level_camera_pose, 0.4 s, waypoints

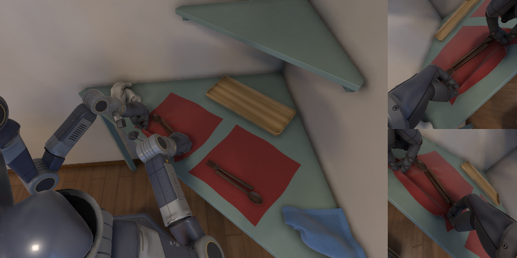R -98 763 449, 0 100 0, 49 0 87, 0, tips 15 48 121, 22 53 124, 6 51 123, -10 43 56, -22 42 51. L -241 760 580, 0 100 0, -81 0 -59, 0, tips 15 -38 126, 25 -52 126, 6 -51 126, -10 -40 65, -21 -39 59. Base. Camera 776, -4 81 59, 100 5 0
R476691362500600500549500587000t500500500i500500500m500500500r500500500l500500500 L440690395500600500419500441000t500500500i500500500m500500500r500500500l500500500 B500500500

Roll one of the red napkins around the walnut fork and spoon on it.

R476691362500600500549500587001t503516491i499490495m500493495l501499501 L440691395500600500419500441000t503467485i494517493m499514492r500500495l502500495
